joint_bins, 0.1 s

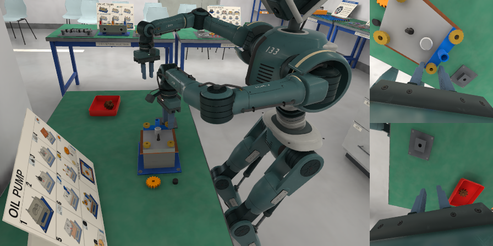R joints 107 51 -109 86 -79 85 94, 514 -313 204, 0 0 -100, 88 47 0, 27. L joints 84 11 -92 87 84 -86 96, 449 -20 119, 0 -1 -100, 34 -94 1, 35. Torso joints 383. Base. Camera 544 818 638, -16 -84 -52, -99 16 4

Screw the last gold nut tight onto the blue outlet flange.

127 128 128 128 128 127 128 62 128 128 127 128 127 128 172 80 129 128 128 128
